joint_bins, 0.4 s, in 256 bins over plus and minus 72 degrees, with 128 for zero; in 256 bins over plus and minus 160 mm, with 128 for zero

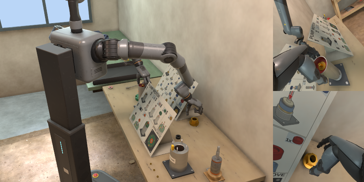R joints 70 60 -123 64 -122 33 -70, 552 -483 865, -1 -1 -100, 60 -80 0, 50, tips 17 1 124, 28 91 125, 6 44 75, -13 40 66. L joints 59 28 -72 88 88 -52 -41, 497 -93 982, 1 0 -100, 20 98 0, 74, tips 17 -1 124, 28 -92 125, 6 -92 125, -13 -40 62. Torso joints 833. Base. Camera -847 -1141 1857, 68 56 -48, 63 -78 -2

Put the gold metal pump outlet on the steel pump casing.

128 128 128 129 127 129 129 131 128 128 128 128 128 128 128 128 128 128 128 128 103 130 132 149 45 127 232 197 128 127 128 128 128 128 128 128 128 128 128 129 128 128 128 128
